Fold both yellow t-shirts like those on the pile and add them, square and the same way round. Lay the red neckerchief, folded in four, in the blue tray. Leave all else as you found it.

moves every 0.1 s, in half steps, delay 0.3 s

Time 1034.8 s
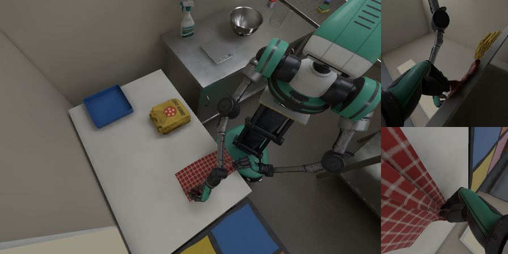C564 R521772283421561507529546416000t515541625i519550625m504547625r487547621l472549610e561706379 L580769323404523488526588461000t514460625i521451625m504453626r488453622l473451609e688717314

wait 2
Rm501495497 L502498500m501506496
R500498498t502514494i501493497m501500498r500505501l499505500 L502496500t502486494i500505498m501500498r499495500l499496500
R502498498t501499498i502507501m500510500r499513501l499511501 Lt501501498i500493501m500491499r500490500l499488501
R502498498500502500500t500487500i501513500m500519502r500516500l500516500 L502496502t501511499i500486501m500483499r499480502l499483500
Rt499485500i500514500m500516500r501510500 L502496502t501512500i500483500m500484500r500486500l500488500
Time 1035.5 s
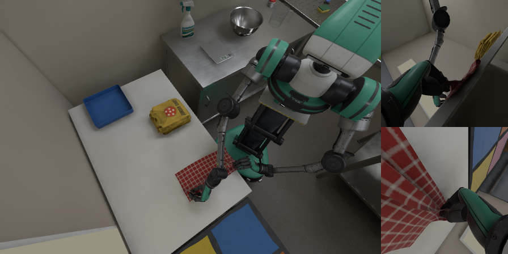C564 R521772283421561507529546416000t515541625i519551626m504547625r487547621l472549610e561706378 L580769323404524488526588462000t514460625i521451625m504452626r488453622l473451609e688717314

R502498500t500488501i500510499r501508500l501505499 L502494500i500487499l501494499
R502498500t500495500i500504499m500502499r500504500l501504499 Lt500504500i500494499r501498499l501496500
R502498500t500499500 L502496500
Ri500499500 L502496500
R502498498
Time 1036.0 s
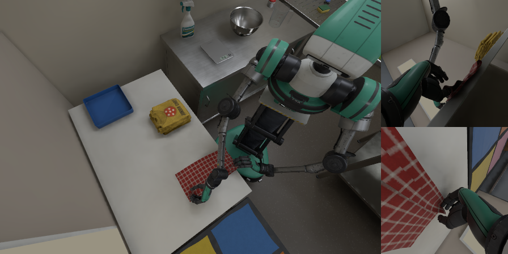C564 R521772283421561507528546416023t515528624i521566625m504566625r488566622l472566609e561705378 L580768323404524488526588462024t515472624i521434625m504434625r487434622l472433609e689716314

R504498498 L504498500m500501500
R508498494 L508498500
R514496490 L516498497
R519492483 L524498497498500500500
R523488483498500498500 L530496499496502500500
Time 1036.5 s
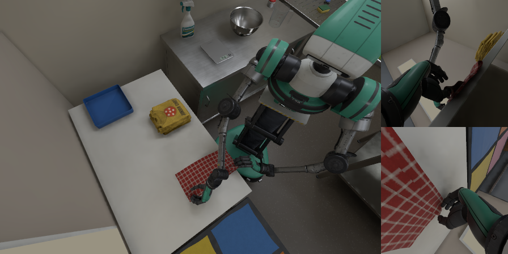C564 R522772282421561507528546416023t515528624i521565625m504566625r487566622l473568609e562705377 L581768323404524488526589462023t515472624i521434625m504434625r488434622l473432610e689716313

R524484485496500496500 L532494501494500498500
R522482489492500494500 L532492503492500496500
R522480493490500494500 L530488505490500494500
R518480499490500492500 L524486503490500492500
R514478502490500492500 L518486501490500492500
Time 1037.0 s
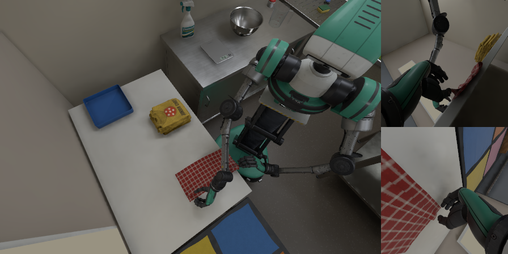C564 R528768278423563506529543415023t515528624i521565625m504566625r487566622l473568609e563705376 L589767323404525487528586458023t515472624i521434625m504435625r488434622l473432610e697713310

R512478504490500494500 L512484500490502492500
R510478506490500494500e477504525 L508482500490502492500
R508480508492500494500 L506480500490500494500
R508476508492500494500 L506478500488500494500
R508478508492500494500 L506476500488500492500
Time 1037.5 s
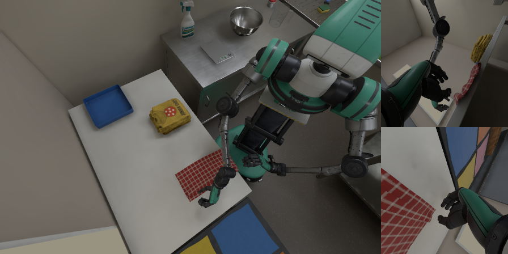C564 R532763278427568499531533411023t515528624i521565625m504566625r487566622l473568609e558707382 L593763323406530485534580450023t515472624i521434625m504435625r488434622l473432610e704707306

R506478508492500494500 L506476500490500492500
R506480508492500494500 L502476500492500494500
R504482508492500496500 L502480500492502496500
R502486506 L500484500494502496500
R500492504498500498500 L500490500
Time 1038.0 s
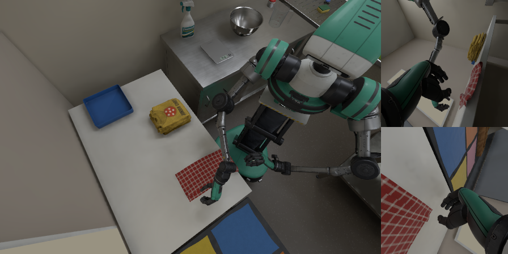C564 R533758280430571494533525409023t515528624i521565625m504566625r487566622l473568609e555708387 L595758323408534481538573443023t515472624i521434625m504435625r488434622l473432610e709703304

hold
R500498500
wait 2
R502500502 L502498500
R502500506 L504498498502498498500
R504500512502500498500 L506498494506496498500
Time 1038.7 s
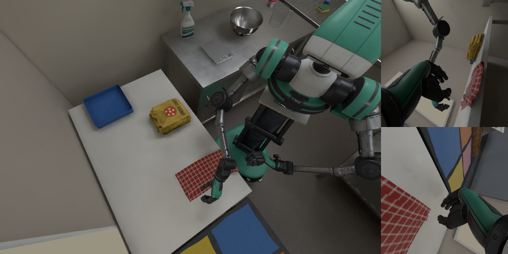C564 R534755280432573492533521408023t515528624i521565625m504566625r487566622l473568609e553708390 L595755323408535481539570440023t515472624i521434625m504435625r488434622l473432610e711700303

R509500516 L510496492510496496500
R513500522504500496500 L514494488514496494500
R517498527504500496500 L515492483518496493500
R519498533504500496500 L515492481520494493500
R523500537506500496500 L515494479522492491500
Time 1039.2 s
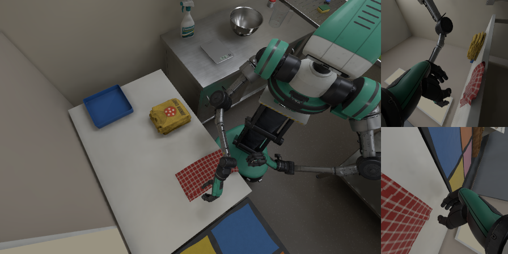C564 R536756284433574493534522409023t515528624i521565625m504566625r487566622l473568609e552709392 L597754321410540481543572446023t515472624i521434625m504435625r488434622l473432610e714698303

R525500539506500494500 L515494479522492491500
R529502539506498494500 L515492479522494491500
R529500539506498496500 L515494477522494491500
R531500539506500496500 L513494476522494493500
R533500539506500494500 L513496476522492493500
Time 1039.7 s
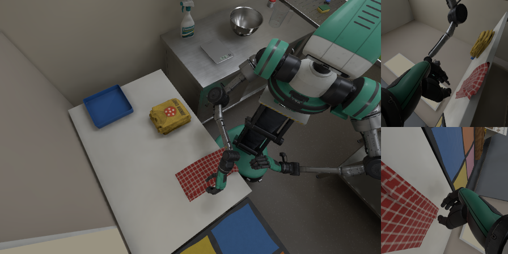C564 R542756294436577496535524410023t515528624i521565625m504566625r487566622l473568609e549711400 L601753316414549485551578464023t515472624i521434625m504435625r488434622l473432610e719695303

R537502539506500494500 L513496476522492491500
R539504543 L513498476520492495500
R548508546504500498500 L511498476518490499500
R554512550 L511500472516488501500
R560518554 L511500470514488502500
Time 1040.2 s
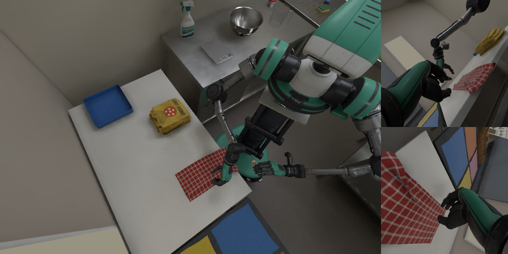C564 R551756304439580499537526411023t515528624i521565625m504566625r487566622l473568609e548713407 L605752309418557490558580483023t515472624i521434625m504435625r488434622l473432610e723691303

R558524552 L509500472514488504500
R549528544 L505500476514488504500
R535532529 L503500484512490502500
R521536515 L502500492510492502500
R510536504
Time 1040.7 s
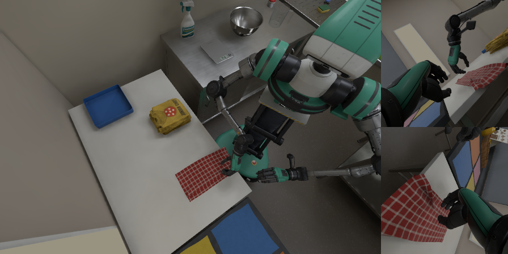C564 R565761318440580499537527411023t515528624i521565625m504566625r487566622l473568609e550717416 L608752302418557489557582501023t515472624i521434625m504435625r488434622l473432610e724691304

R504534500
R502526500
R502518500
R498508496
R494502492
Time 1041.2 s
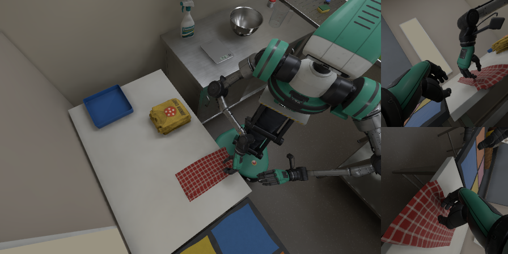C564 R568770319440580500537528411023t515528624i521565625m504566625r487566622l473568609e552720418 L608752301418556489556583507023t515472624i521434625m504435625r488434622l473432610e725692304

R486500486
R479500481
R473500477
R469500473
R467500473
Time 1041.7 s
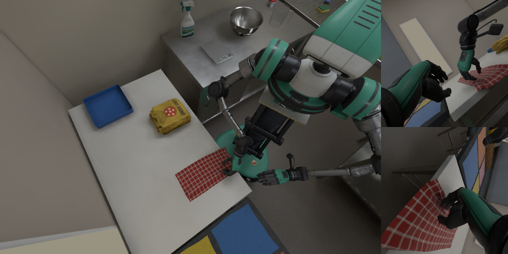C564 R565771317440580500537528411023t515528624i521565625m504566625r487566622l473568609e552720416 L608752301418556489556583507023t515472624i521434625m504435625r488434622l473432610e725692304

R467498473e491488480
R465500473
R465500473
R467500475
R465498475
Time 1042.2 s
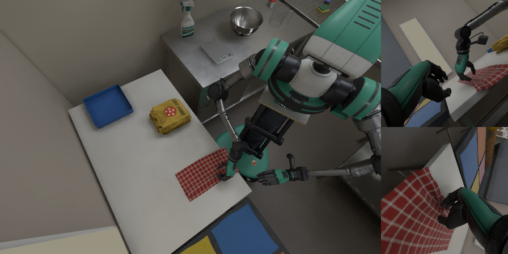C564 R557771310440580500537528411023t515528624i521565625m504566625r487566622l473568609e551717411 L608752301418556489556583507023t515472624i521434625m504435625r488434622l473432610e725692304

R465498475
R465498475
R465500477
R465498477
R469498479
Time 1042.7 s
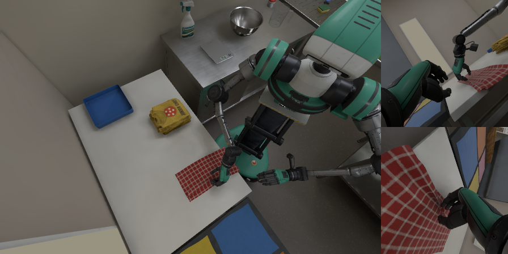C564 R548771303440580500537528411023t515528624i521565625m504566625r487566622l473568609e551715406 L608752301418556489556583507023t515472624i521434625m504435625r488434622l473432610e725692304

R473498481
R480500489
R488500492
hold
hold
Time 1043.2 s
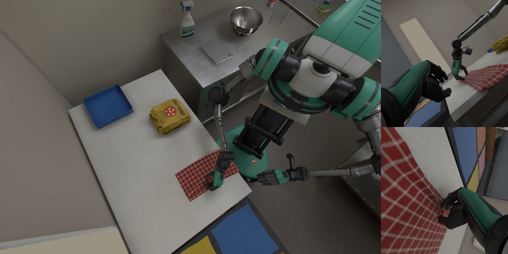C564 R541771298440580500537528411023t515528624i521565625m504566625r487566622l473568609e551714402 L608752301418556489556583507023t515472624i521434625m504435625r488434622l473432610e725692304

hold
hold
R498498502498502498500t500494500i500506500m500506500r500506500l500506500
R498494502494502496500t500489500i500511500m500511500r500510500l500511500
R498488500490504490500r500510500
R496484500485508484500l500505500
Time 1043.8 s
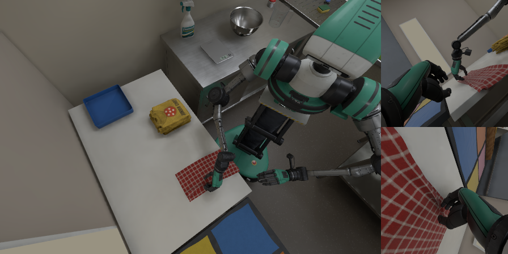C564 R540771297440580500537527411026t515526624i521567625m504567625r487568622l473570609e551714401 L608752301418556489556583507023t515472624i521434625m504435625r488434622l473432610e725692304

R494486502481510481500r500502500
R492488502479510479500
R490492500477510479500
R490498496479510477500
R490500494479508477500
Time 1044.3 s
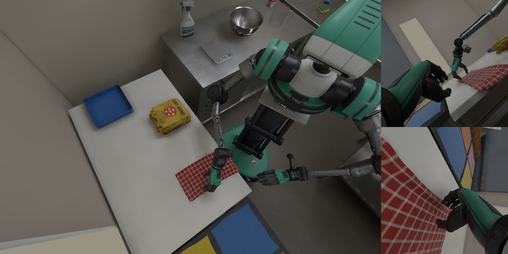C564 R539768297452587492533509406045t515517624i521576625m504577625r487577622l472579609e549714407 L608752301418556489556583507023t515472624i521434625m504435625r488434622l473432610e725692304

R490500492479508477500
R488504492479510475500
R486502490479510477500
R484504489479508481500
R484506487483506485500
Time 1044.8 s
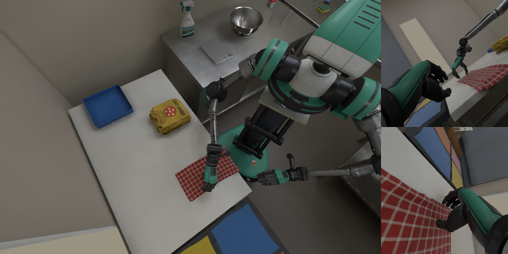C564 R537769295468593480525487404045t515517624i521576625m504577625r487577622l472579609e549716411 L608752301418556489556583507023t515472624i521434625m504435625r488434622l473432610e725692304

R486512488492504490500
R490516488
R494512490
R496504490
R496500486
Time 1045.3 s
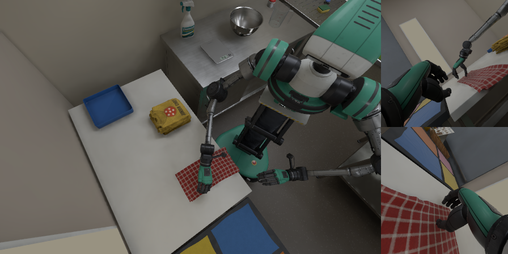C564 R534772291480593469516472405045t515517624i521576625m504577625r487577622l472579609e550716411 L608752301418556489556583507023t515472624i521434625m504435625r488434622l473432610e725692304

R495500482
R493498476
R489498472
R489498470
R487498470
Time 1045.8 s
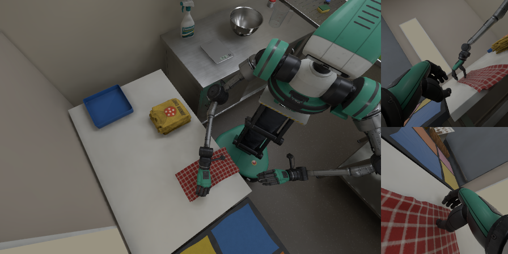C564 R532772287480593469516472405045t515517624i521576625m504577625r487577622l472579609e551715406 L608752301418556489556583507023t515472624i521434625m504435625r488434622l473432610e725692304

R487498472498500500500
R487500472
R487500472
R487498472
R485498472
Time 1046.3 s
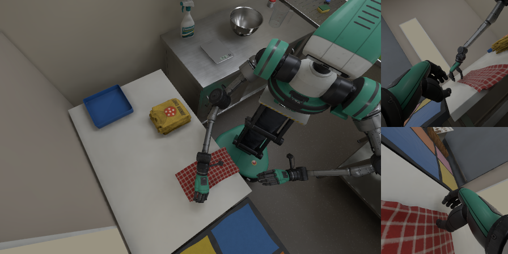C564 R529772280480593469516472405045t515517624i521576625m504577625r487577622l472579609e553713396 L608752301418556489556583507023t515472624i521434625m504435625r488434622l473432610e725692304

R483498473
R483496475
R485498480
R492498486
R496500492
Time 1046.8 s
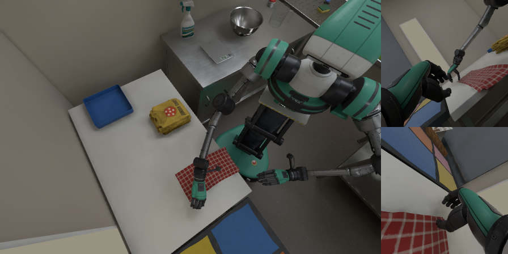C564 R526772272481593469517472405045t515517624i521576625m504577625r487577622l472579609e557708385 L608752301418556489556583507023t515472624i521434625m504435625r488434622l473432610e725692304

R498498496
hold
hold
R500500500
hold
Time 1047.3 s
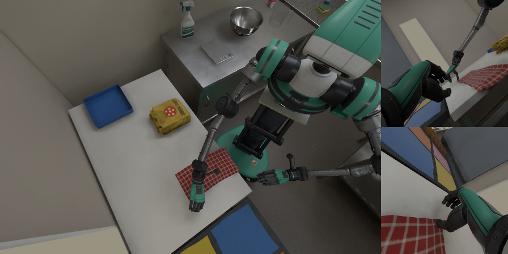C564 R525772270481593469517472405045t515517624i521576625m504577625r487577622l472579609e559706380 L608752301418556489556583507023t515472624i521434625m504435625r488434622l473432610e725692304

hold
R502494502502502500500t500497500i500503500m500503500r500503500l500503500 Lt500504500i500497500m500496500r500496500l500496500
R504488504502502498500t500492500i500508500m500508500r500508500l500508500 L500498502500498498500t500509500i500491500m500490500r500491500l500491500
R508480508504502496500t500493500 L498498504502496498500t500514500i500486500m500486500r500489500l500486500
R514470512506504496500 L498498506504494498500t500514500i500485500m500485500r500488500l500487500
R521464515510506496500 L498500508504492496500t500510500r500490500
R527464521510508494500e469496537 L498500510504490496500i500496500l500496499
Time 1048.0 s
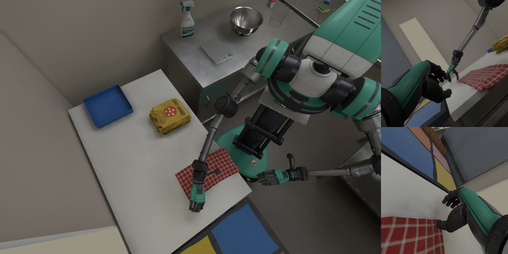C564 R525771271481594470515473405055t515512624i521582625m504582625r487583622l472585609e557706383 L608752301419557488557582507036t515479624i521428625m504427625r488427622l472425610e725692305

R533470531504508490500 L496500510504488496500m500499500
R539478539496508488500 L496500510504488496500
R544484547490508488500 L496502512506488494500
R546486549488508488500 L496500510506488494500
R548488552488508488500 L498502510504488494500
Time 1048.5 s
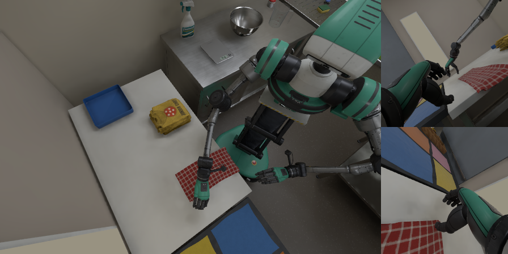C564 R531762276484596476508477403060t515509624i521584625m504584625r487585622l472587609e549708395 L607753303422560484558580515060t515491624i521416625m504415625r488416622l472413609e726694306

R550490552488506488500 L496504510504488496500
R550492554488506490500 L496504510504488496500
R550494556488508490500 L496504512506490496500
R550496556488508488500 L496504510506488494500
R550498554488508488500 L496506510506488494500
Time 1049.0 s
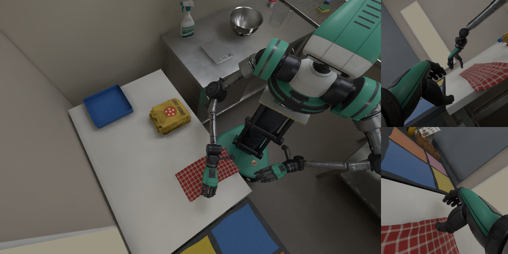C564 R542759288491594467499467406060t515509624i521584625m504584625r487585622l472587609e548714411 L606753305426564479560576524061t515491624i521416625m504415625r488415622l472413609e726695307

R550500552486506490500 L496506512506488496500
R548502550488506492500 L498504510506490498500
R548504550488506492500 L498504510508490498500
R548504550488504492500 L498506512508490496500
R548506552488504492500 L496506512508488496500
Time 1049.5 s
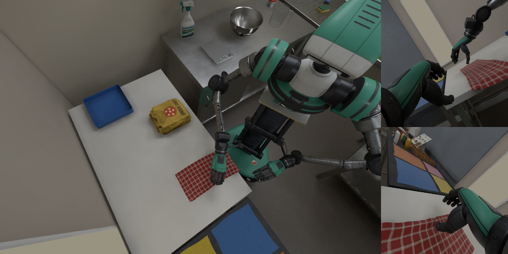C564 R555757303496590456488456411060t515509624i521584625m504584625r487585622l472587609e555722430 L606755308432569475560572535061t515491624i521416625m504415625r488415622l472413609e724698308

R548508550488506492500 L496506512508488498500
R548510550488506490500 L496506512508490498500
R548510550488504492500 L498508510506490498500
R544512549488504492500 L498506510506490498500
R539512543490506492500 L498506510506490496500
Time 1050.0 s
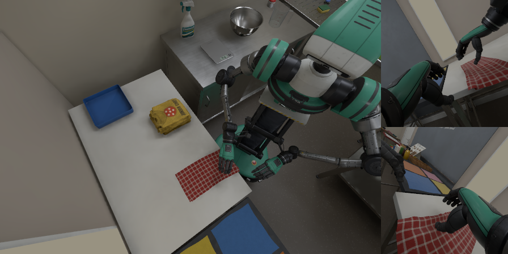C564 R568758318500584446479447418060t515509624i521584625m504584625r487585622l472587609e572728450 L605757311436573474557567547061t515491624i521416625m504415625r488415622l472413609e722702309

R533510535492504494500 L498506508506492496500
R527508527494502496500 L498504506504494498500
R519506519496502498500 L498502504502496500500
R510504512498502498500 L500502502502498500500
hold
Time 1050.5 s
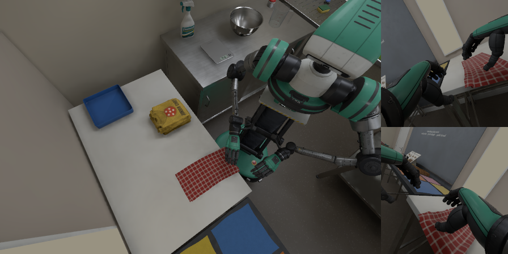C564 R578761329502579438473441424060t515509624i521584625m504584625r487585622l472587609e588727462 L605759314440576473555563555061t515491624i521416625m504415625r488415622l472413609e719705310

L500500500
hold
hold
B500501496
B501505485
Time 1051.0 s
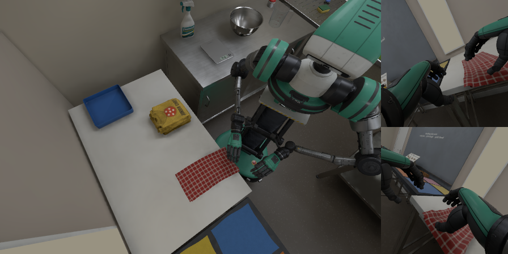C564 R580762331502578437471440425060t515509624i521584625m504584625r487585622l472587609e591727463 L604759314441576473554562557061t515491624i521416625m504415625r488415622l472413609e719706310

B502511470
B503517455
B504521443
B505524434
B506526429
B506526428
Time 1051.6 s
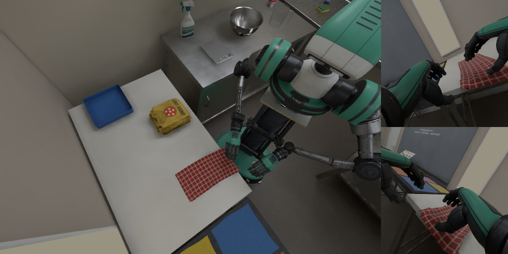C564 R577762336496578437464440429060t515509624i521584625m504584625r487585622l472587609e604727465 L600759316438576479560562551061t515491624i521416625m504415625r488415622l472413609e712706297

B506524432
B505521440
B504517452
B502512467
B501507483
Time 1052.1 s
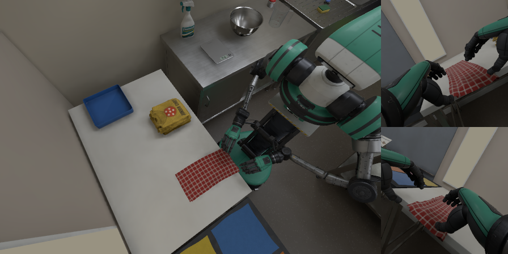C564 R572762345481578440447440440060t515509624i521584625m504584625r487585622l472587609e630727465 L589759321435576495570562534061t515491624i521416625m504415625r488415622l472413609e694706275

hold
hold
hold
hold
hold
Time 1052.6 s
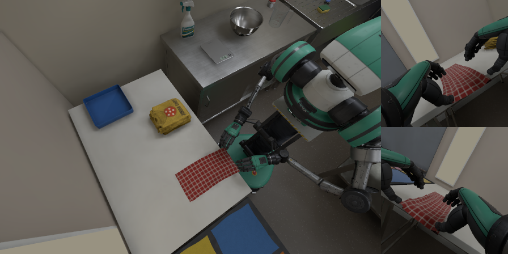C564 R571762349476578442442440444060t515509624i521584625m504584625r487585622l472587609e637727464 L586759323435576501573562528061t515491624i521416625m504415625r488415622l472413609e688705271

R500504500 L500504500
R500512500 L500510500
R500522500 L502522500
R500530498498498502500 L502530498500500502500
R500540498 L502538498
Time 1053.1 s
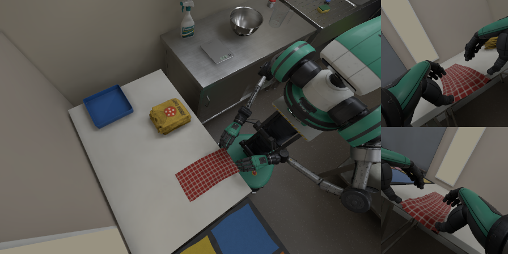C564 R571762349476578442442440444060t515509624i521584625m504584625r487585622l472587609e637727463 L586760323435576501573562529061t515491624i521416625m504415625r488415622l472413609e688706271

R500544498498498502500 L500542498498500502500
R502540498494500506500 L500540498498498506500
R502534498490500510500 L500534498496498512500
R500528500488500512500 L500528498495500516500e489520516
R496522500486500514500 L498524500493500518500e485518517
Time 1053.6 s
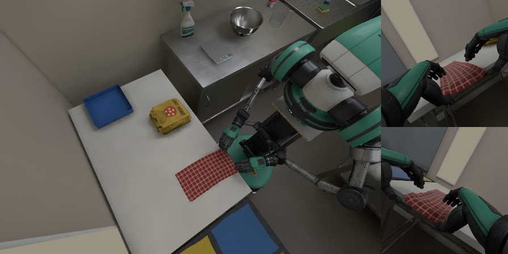C564 R571772348475576440444438444060t515509624i521584625m504584625r487585622l472587609e638729460 L586769322434575500572564528061t515491624i521416625m504415625r488415622l472413609e688710274

R496520498484500515500 L496520498493500520500
R496518498484500515500 L496518500493500520500
R498516498486500514500 L498514500493500518500
R498512498486500514500 L498512498493500518500
R496512498484500515500 L498512498493500518500
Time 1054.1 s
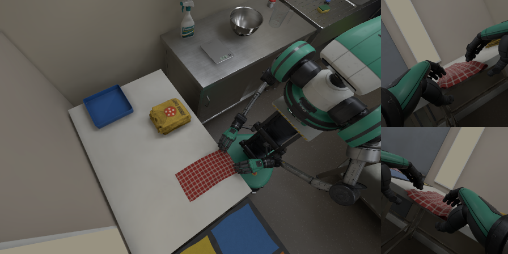C564 R571778348466565432452426453060t515509624i521584625m504584625r487585622l472587609e642731454 L585776322423563496560576524061t515491624i521416625m504415625r488415622l472413609e684716279

R496512498484500513500 L496512500493500520500
R496512498486500512500 L496512498493500518500
R496512496488500512500 L496512498493500516500
R498512498490500510500 L498510498494498512500
R498510498492500508500 L498510500496498510500
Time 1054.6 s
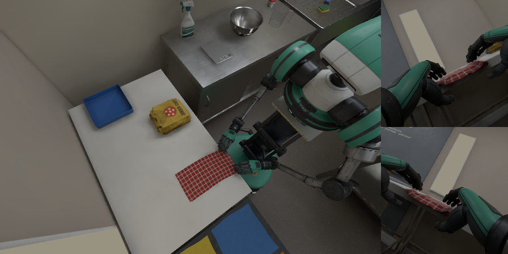C564 R570781347459550424463415464060t515509624i521584625m504584625r487585622l472587609e641734447 L584778321413548492546587519061t515491624i521416625m504415625r488415622l472413609e681721285

R498508500 L498508500498500508500
R500506500498500502500 L500506500
R500504500
L500500500
hold
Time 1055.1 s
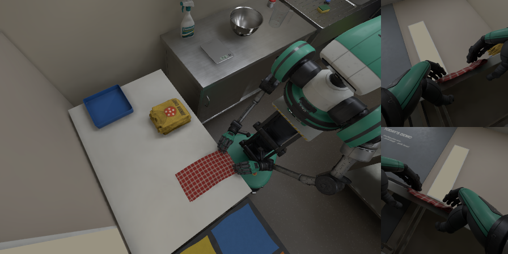C564 R570783346456542421469410470060t515509624i521584625m504584625r487585622l472587609e639736443 L583781321408539490537592516061t515491624i521416625m504415625r488415622l472413609e678724290

hold
hold
hold
L500500500
L500500502
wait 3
R500502500 L498502500498500500500
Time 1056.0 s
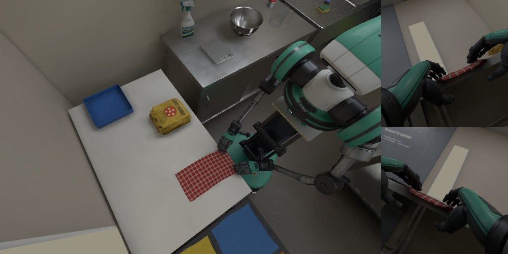C564 R570783346456541421469410470060t515509624i521584625m504584625r487585622l472587609e638736442 L583781321408539490537591516061t515491624i521416625m504415625r488415622l472413609e678724290

R500502500498500502500
R498504500 L500504500
L500504500
R500502500
hold
hold
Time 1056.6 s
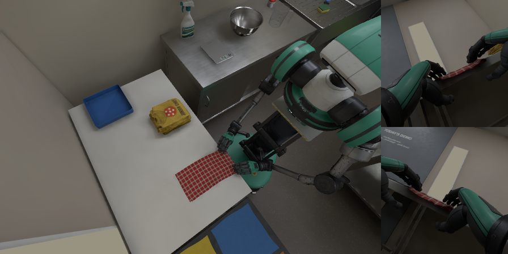C564 R570784346455540420470409471060t515509624i521584625m504584625r487585622l472587609e638736442 L583782321408539490537592515061t515491624i521416625m504415625r488415622l472413609e678725290

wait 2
R500502500 L500502498500500502500
hold
R500502500502500498500 L500504500
R500502500
R500502500 L502502498
hold
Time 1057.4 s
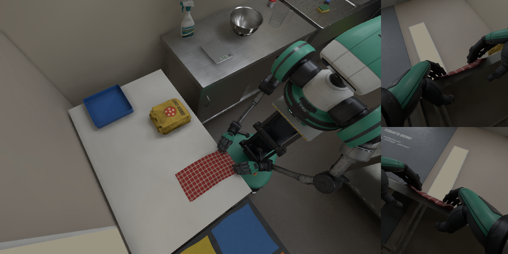C564 R570785346455540420470409471060t515509624i521584625m504584625r487585622l472587609e638736441 L583782321408538490536592515061t515491624i521416625m504415625r488415622l472413609e678725291

L500502500
Lm500502500
Lr500501499
hold
Lm500503500
Rm500499500 Lm500503501
Rm500499501 Lm500504501
Lr499502500
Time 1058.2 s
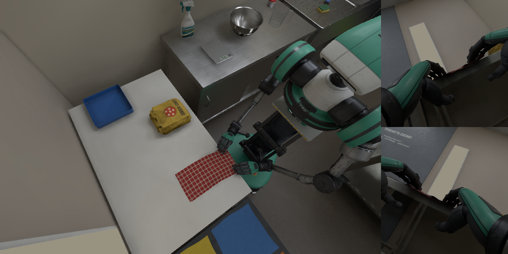C564 R570785346456541421469410470061t515509624i521584625m504585626r487585622l472587609e638736441 L583782321408538490536592515061t515491624i521415625m504414626r488414621l472413609e678725291

R502502500m500498500 L502502502r499502501
R504502502498500502500 L504502502500500500500
R504502504 L504502504m500505499
R504502504498500502500 L504502504500500500500
R506502504 L506502504r501502500
R506502504 L506502504500500502500m500505499
R506502504498500500500m501497500
Rr500499500e490500506
